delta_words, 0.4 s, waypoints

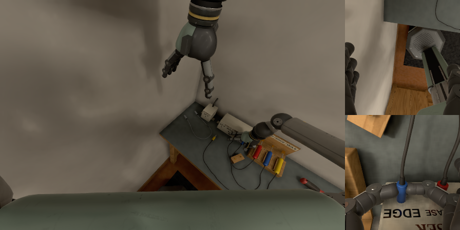R 458 720 313, 4 99 13, -81 -4 58, 6, tips 0 -14 127, 23 78 145, 0 10 129, -23 88 141. L 47 216 296, -8 100 6, 76 10 -64, 126, tips 0 76 145, 23 -74 147, 0 -74 147, -23 -74 147. Base. Camera 751, 0 79 61, 100 0 0

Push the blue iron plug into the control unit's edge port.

R right 1 tipright 1 close 6t500517489i500500500m500472480r500502499 L right 1 down 1 away 2 tipaway 0 B500500500
